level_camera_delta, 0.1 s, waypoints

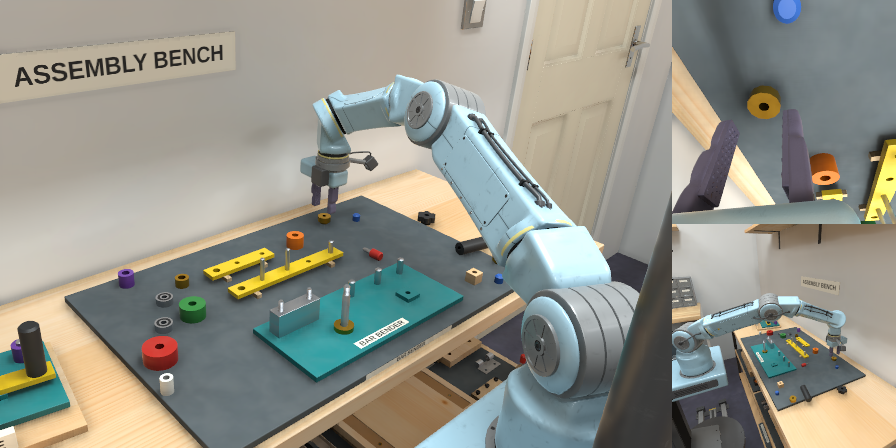R 18 566 1218, -1 100 0, 68 1 -73, 37. Base. Camera 622, 2 44 90, 100 -5 0

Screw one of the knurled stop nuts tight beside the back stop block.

R499509504501500499500 B500500500
